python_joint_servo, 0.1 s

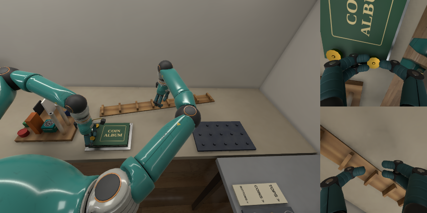R joints 114 63 -69 66 -87 97 53, 639 -289 75, 1 0 -100, -92 40 -1, 33, tips 0 -26 129, 12 24 131, -12 25 131. L joints 126 46 -80 124 -80 83 -55, 352 12 34, -1 0 -100, -94 -35 1, 19, tips 0 20 129, 12 -16 131, -12 -16 130. Torso joints 352. Base. Camera -2 -336 651, 73 7 -68, 15 -99 6
right.servo_j([1.983, 1.104, -1.208, 1.157, -1.516, 1.697, 0.921])
right.gripper.move(0.033)
right.move_thumb(0.000, -0.026, 0.129)
right.move_index(0.012, 0.024, 0.131)
right.move_middle(-0.012, 0.025, 0.131)
left.servo_j([2.198, 0.802, -1.399, 2.169, -1.399, 1.443, -0.953])
left.gripper.move(0.019)
left.move_thumb(0.000, 0.020, 0.129)
left.move_index(0.012, -0.016, 0.131)
left.move_middle(-0.012, -0.016, 0.130)
torso.move(0.352)
base.move(0.000, 0.000, 0.000)

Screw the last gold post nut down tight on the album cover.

right.move_middle(-0.012, 0.024, 0.130)
left.servo_j([2.188, 0.802, -1.392, 2.169, -1.405, 1.451, -1.058])
left.gripper.move(0.004)
left.move_thumb(0.000, 0.006, 0.121)
left.move_index(0.012, -0.003, 0.124)
left.move_middle(-0.012, -0.004, 0.124)
